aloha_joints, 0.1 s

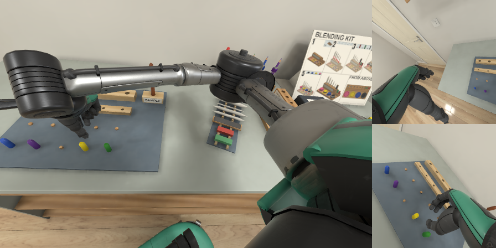R joints 93 24 -81 115 47 -98 89, 482 24 893, 0 2 -100, 100 -8 0, 23, tips 15 28 125, 23 66 126, 6 66 126, -10 40 66, -21 39 60. L joints 147 49 -79 82 84 -114 45, 485 288 1289, 0 0 -100, -95 -30 0, 96, tips 15 12 123, 21 -106 124, 4 -106 125, -13 -107 122, -28 -104 102. Torso joints 174. Base. Head -32 39. Camera 164 -46 1213, 50 -42 -76, -52 -84 12
[2.567, 0.849, -1.377, 1.429, 1.467, -1.991, 0.785, 1.00, 0.015, 0.012, 0.123, 0.021, -0.106, 0.124, 0.004, -0.106, 0.125, -0.013, -0.107, 0.122, -0.028, -0.104, 0.102, 1.628, 0.416, -1.418, 2.008, 0.819, -1.714, 1.562, 0.24, 0.015, 0.028, 0.125, 0.023, 0.066, 0.126, 0.006, 0.066, 0.126, -0.010, 0.040, 0.066, -0.021, 0.039, 0.060, 0.174, 0.000, 0.000, 0.000, -0.566, 0.683]

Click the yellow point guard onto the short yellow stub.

[2.567, 0.849, -1.377, 1.431, 1.468, -1.991, 0.787, 1.00, 0.015, 0.012, 0.123, 0.021, -0.106, 0.124, 0.004, -0.106, 0.125, -0.013, -0.107, 0.122, -0.028, -0.104, 0.102, 1.597, 0.372, -1.465, 1.984, 0.772, -1.661, 1.553, 0.25, 0.015, 0.027, 0.125, 0.023, 0.066, 0.126, 0.006, 0.066, 0.125, -0.010, 0.040, 0.065, -0.021, 0.039, 0.060, 0.174, 0.000, 0.000, 0.000, -0.566, 0.681]
